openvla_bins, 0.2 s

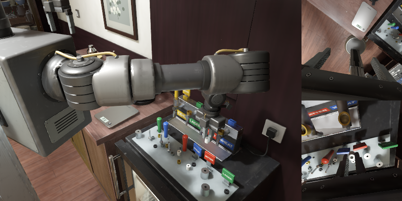R 240 154 898, 4 85 53, 60 40 -69, 17. L -376 -303 909, 4 85 53, 86 23 -45, 110. Base. Camera 766, -4 -85 -53

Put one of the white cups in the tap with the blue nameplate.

158 100 135 128 128 128 34 128 128 128 128 128 128 255 128 128 128
